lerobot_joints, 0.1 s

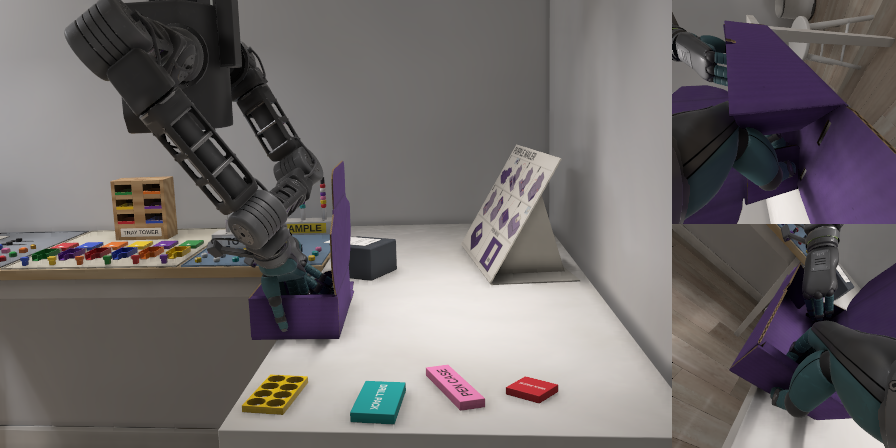R joints -31 97 -24 107 -36 30 55, 291 -427 29, 14 -5 -99, 5 100 -5, 13, tips 18 32 121, 21 57 121, 4 64 122, -12 71 122. L joints 31 -1 -100 86 -26 -61 13, 330 -221 21, 77 10 -63, -10 99 4, 0, tips 16 -35 122, 21 -47 125, 5 -45 123, -11 -43 119. Torso joints 514. Base. Camera 566 -1689 422, -14 98 -17, 99 13 -5
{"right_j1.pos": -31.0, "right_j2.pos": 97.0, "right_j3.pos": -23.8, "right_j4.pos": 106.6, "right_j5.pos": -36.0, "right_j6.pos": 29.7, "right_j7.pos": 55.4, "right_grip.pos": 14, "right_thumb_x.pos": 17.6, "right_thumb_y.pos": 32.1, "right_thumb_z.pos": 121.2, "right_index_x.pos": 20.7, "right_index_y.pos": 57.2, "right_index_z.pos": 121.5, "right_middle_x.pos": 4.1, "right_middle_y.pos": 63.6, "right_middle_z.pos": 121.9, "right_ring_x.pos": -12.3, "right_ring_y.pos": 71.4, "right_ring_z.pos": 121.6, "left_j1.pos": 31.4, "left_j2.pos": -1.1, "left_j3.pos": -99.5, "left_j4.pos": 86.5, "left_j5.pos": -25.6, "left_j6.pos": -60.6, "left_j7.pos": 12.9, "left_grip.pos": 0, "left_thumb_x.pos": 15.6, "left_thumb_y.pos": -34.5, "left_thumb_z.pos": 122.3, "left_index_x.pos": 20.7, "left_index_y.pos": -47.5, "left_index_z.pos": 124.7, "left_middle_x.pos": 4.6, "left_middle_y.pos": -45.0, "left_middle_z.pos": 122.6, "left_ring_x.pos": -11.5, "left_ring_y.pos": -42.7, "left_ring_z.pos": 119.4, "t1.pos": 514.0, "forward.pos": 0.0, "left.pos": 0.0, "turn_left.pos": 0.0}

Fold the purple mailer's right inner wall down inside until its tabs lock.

{"right_j1.pos": -38.5, "right_j2.pos": 94.7, "right_j3.pos": -13.9, "right_j4.pos": 107.6, "right_j5.pos": -50.4, "right_j6.pos": 30.3, "right_j7.pos": 68.1, "right_grip.pos": 0, "right_thumb_x.pos": 19.0, "right_thumb_y.pos": 63.2, "right_thumb_z.pos": 107.9, "right_index_x.pos": 19.7, "right_index_y.pos": 47.1, "right_index_z.pos": 117.8, "right_middle_x.pos": 4.1, "right_middle_y.pos": 57.4, "right_middle_z.pos": 121.1, "right_ring_x.pos": -12.3, "right_ring_y.pos": 64.3, "right_ring_z.pos": 121.6, "left_j1.pos": 31.0, "left_j2.pos": -0.6, "left_j3.pos": -100.3, "left_j4.pos": 85.8, "left_j5.pos": -26.6, "left_j6.pos": -59.9, "left_j7.pos": 13.8, "left_grip.pos": 0, "left_thumb_x.pos": 19.0, "left_thumb_y.pos": -62.1, "left_thumb_z.pos": 110.1, "left_index_x.pos": 18.6, "left_index_y.pos": -28.6, "left_index_z.pos": 114.4, "left_middle_x.pos": 4.9, "left_middle_y.pos": -40.2, "left_middle_z.pos": 119.7, "left_ring_x.pos": -11.9, "left_ring_y.pos": -42.6, "left_ring_z.pos": 119.2, "t1.pos": 512.8, "forward.pos": -0.1, "left.pos": 0.0, "turn_left.pos": 0.0}
